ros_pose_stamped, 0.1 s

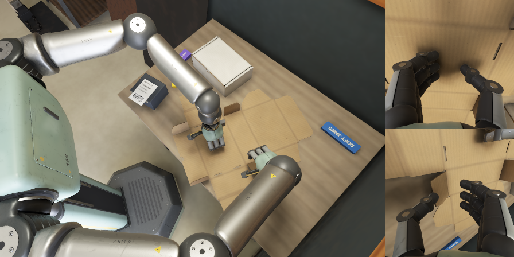R 656 -172 83, 0 41 -91, 0 91 41, 39, tips 0 -30 146, 23 26 146, 0 26 146, -23 26 146. L 541 -1 20, 0 0 -100, -1 100 0, 38, tips 0 29 145, 23 -28 146, 0 -26 146, -23 -26 146. Base. Camera 440 -352 967, 4 41 -91, 94 -33 -11
right_pose: {position: {x: 0.6560, y: -0.1725, z: 0.0828}, orientation: {x: 0.001, y: 0.978, z: 0.209, w: 0.001}}
right_gripper: {position: 0.0388}
right_thumb: {thumb_x: 0.0000, thumb_y: -0.0302, thumb_z: 0.1455}
right_index: {index_x: 0.0230, index_y: 0.0264, index_z: 0.1464}
right_middle: {middle_x: 0.0000, middle_y: 0.0262, middle_z: 0.1464}
right_ring: {ring_x: -0.0230, ring_y: 0.0263, ring_z: 0.1463}
left_pose: {position: {x: 0.5407, y: -0.0014, z: 0.0204}, orientation: {x: -0.003, y: 1.000, z: 0.000, w: 0.002}}
left_gripper: {position: 0.0376}
left_thumb: {thumb_x: 0.0000, thumb_y: 0.0290, thumb_z: 0.1447}
left_index: {index_x: 0.0230, index_y: -0.0276, index_z: 0.1463}
left_middle: {middle_x: 0.0000, middle_y: -0.0263, middle_z: 0.1463}
left_ring: {ring_x: -0.0230, ring_y: -0.0263, ring_z: 0.1463}
base: {forward: 0.0000, left: 0.0000, turn_left: 0.000}

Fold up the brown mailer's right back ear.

right_pose: {position: {x: 0.6548, y: -0.1604, z: 0.0910}, orientation: {x: -0.002, y: 0.975, z: 0.222, w: -0.003}}
right_gripper: {position: 0.0270}
right_thumb: {thumb_x: 0.0000, thumb_y: -0.0184, thumb_z: 0.1429}
right_index: {index_x: 0.0230, index_y: 0.0265, index_z: 0.1463}
right_middle: {middle_x: 0.0000, middle_y: 0.0259, middle_z: 0.1465}
right_ring: {ring_x: -0.0230, ring_y: 0.0259, ring_z: 0.1464}
left_pose: {position: {x: 0.5399, y: 0.0002, z: 0.0110}, orientation: {x: -0.002, y: 1.000, z: 0.003, w: 0.001}}
left_gripper: {position: 0.0392}
left_thumb: {thumb_x: 0.0000, thumb_y: 0.0290, thumb_z: 0.1457}
left_index: {index_x: 0.0230, index_y: -0.0333, index_z: 0.1477}
left_middle: {middle_x: 0.0000, middle_y: -0.0275, middle_z: 0.1467}
left_ring: {ring_x: -0.0230, ring_y: -0.0274, ring_z: 0.1463}
base: {forward: 0.0000, left: 0.0001, turn_left: 0.000}
